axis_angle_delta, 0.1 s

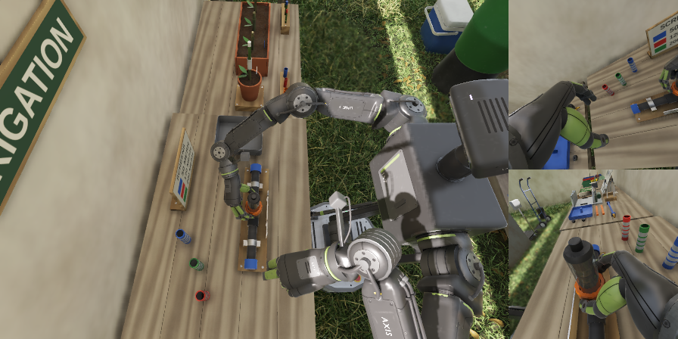R 499 -4 109, -66 26 -71, 37 93 0, 52, tips 16 13 124, 24 79 125, 7 80 125, -10 43 56, -22 41 51. L 418 219 363, 0 0 -100, -99 -17 0, 68, tips 15 -6 125, 24 -88 126, 7 -88 125, -10 -40 66, -22 -39 59. Base. Camera 504 276 983, -1 -44 -90, -100 1 1

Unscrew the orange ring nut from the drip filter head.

right position: 0.1 0.1 -0.1; rotation: -0.04 -0.01 1.00 4.0; gripper: 3.7; thumb: -0.1 2.5 -0.5; index: -0.2 -1.3 -0.2; middle: -0.1 -1.2 -0.2; ring: 0.0 0.0 0.0; little: 0.1 -0.1 0.1
left position: 0.0 0.0 0.0; gripper: 6.8; thumb: 0.0 0.0 0.0; index: 0.0 0.0 0.0; middle: 0.0 0.0 0.0; ring: 0.0 0.0 0.0; little: 0.0 0.0 0.0
base: 0.0 0.0 0.0
